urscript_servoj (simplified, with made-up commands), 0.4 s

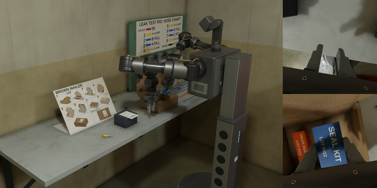R joints 104 -2 -115 113 -69 -16 23, 479 -27 920, 36 0 -93, 2 -100 0, 54. L joints 98 40 -117 136 -70 -11 3, 364 264 881, 0 0 -100, 0 -100 0, 30. Torso joints 736. Base. Camera -905 1780 1721, 63 -70 -34, -74 -67 1
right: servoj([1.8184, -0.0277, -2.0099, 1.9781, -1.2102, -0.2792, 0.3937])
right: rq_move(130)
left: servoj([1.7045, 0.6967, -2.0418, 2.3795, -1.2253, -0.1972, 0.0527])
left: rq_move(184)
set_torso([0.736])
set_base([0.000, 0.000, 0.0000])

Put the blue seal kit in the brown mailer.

right: servoj([1.6831, -0.0528, -2.0845, 1.8922, -1.1688, -0.3960, 0.3425])
right: rq_move(144)
left: servoj([1.7047, 0.6981, -2.0422, 2.3819, -1.2254, -0.1987, 0.0534])
set_base([0.000, 0.000, 0.0003])
